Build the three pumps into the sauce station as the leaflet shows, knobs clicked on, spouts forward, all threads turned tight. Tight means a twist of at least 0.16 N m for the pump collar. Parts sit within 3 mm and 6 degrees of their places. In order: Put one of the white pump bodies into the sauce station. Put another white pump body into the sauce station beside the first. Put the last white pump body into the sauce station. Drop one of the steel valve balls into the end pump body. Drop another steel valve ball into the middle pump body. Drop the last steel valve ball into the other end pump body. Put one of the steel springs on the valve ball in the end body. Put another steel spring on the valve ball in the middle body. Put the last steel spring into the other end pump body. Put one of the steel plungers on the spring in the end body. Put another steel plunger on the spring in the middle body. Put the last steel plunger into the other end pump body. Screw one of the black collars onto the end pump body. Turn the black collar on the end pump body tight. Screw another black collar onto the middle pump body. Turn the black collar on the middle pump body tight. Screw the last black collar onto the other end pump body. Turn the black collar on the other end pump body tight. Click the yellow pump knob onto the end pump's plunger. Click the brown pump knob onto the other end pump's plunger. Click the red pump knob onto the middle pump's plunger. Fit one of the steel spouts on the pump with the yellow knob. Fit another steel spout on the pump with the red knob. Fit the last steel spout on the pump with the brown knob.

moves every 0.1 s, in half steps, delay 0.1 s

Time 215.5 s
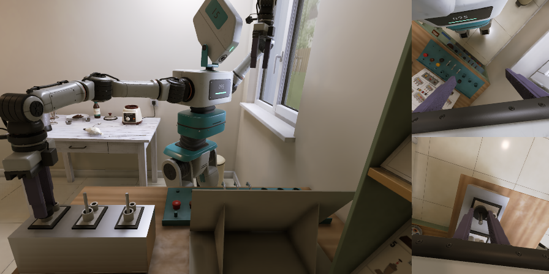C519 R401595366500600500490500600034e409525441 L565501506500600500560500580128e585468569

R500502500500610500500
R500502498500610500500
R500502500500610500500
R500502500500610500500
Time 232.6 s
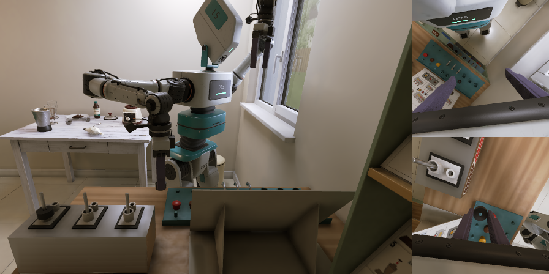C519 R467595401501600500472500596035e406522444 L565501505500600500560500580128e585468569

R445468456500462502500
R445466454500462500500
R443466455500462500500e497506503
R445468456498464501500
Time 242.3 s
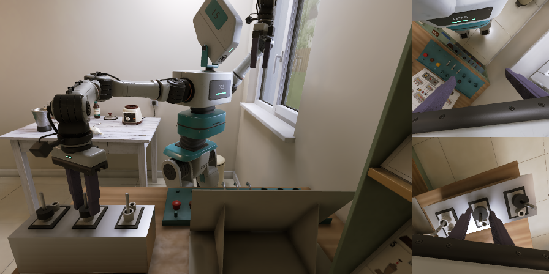C519 R427595368500600500407500538045e409524440 L565501506500600500560500580128e585468569

R500500500500500500460
R500500500498500500460
R500500500498502500460
R500500500500502500500
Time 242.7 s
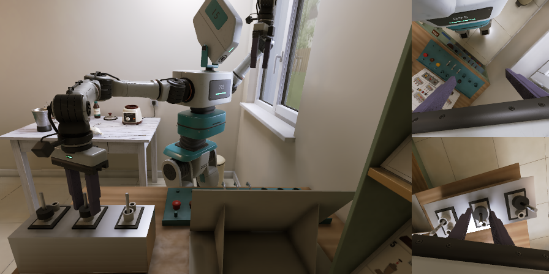C519 R427595368500600500407500536045e409524441 L565501505500600500560500580128e585468569

R500500500500500500464
hold
R500500500500508500500
R500500500500546500500
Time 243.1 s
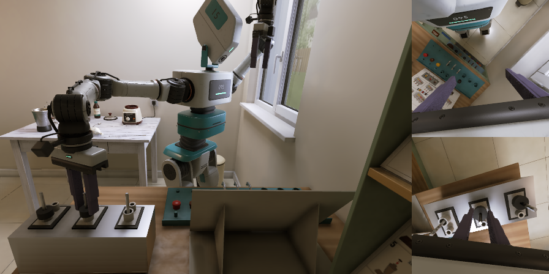C519 R427595368500600499407500537034e409524441 L565501505500600500560500580128e585468569

R500500498500586500500
R500500498500604500500e500506500
R500500500500606500500
R500500500500608500500
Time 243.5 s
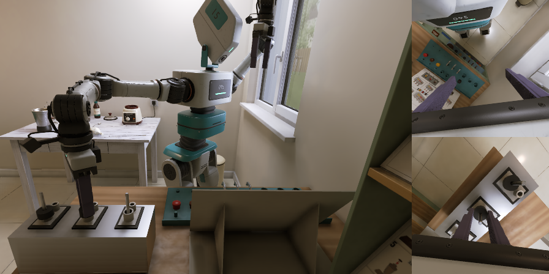C519 R427595367500600500447500585034e409524441 L565501505500600500560500580128e585468569

R500500500500608500500
R500500500500608500500
R500500500500608498500
R500500500500608498500
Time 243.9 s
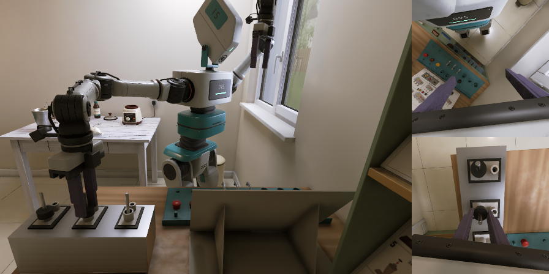C519 R427595367500600500525500597034e409524441 L565501505500600500560500580128e585468569

R500500500500608500500
R500500500500610500500
R500500500500610500500e500506498
R500500500500608498500
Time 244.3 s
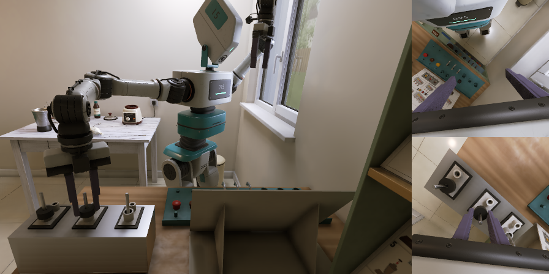C519 R427595367500600500588500548034e409523440 L565501505500600500560500580128e585468569

R500500500500608498500
R500500500500608500500
R500500500500608500500
R500500500500608500500
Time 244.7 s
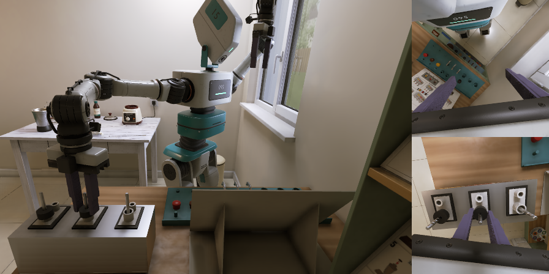C519 R427595367500600500595500469034e410523440 L565501505500600500560500580128e585468569

R500500500500608500500
R500500500500608500500
R500500500498608500500
R500500500498608500500
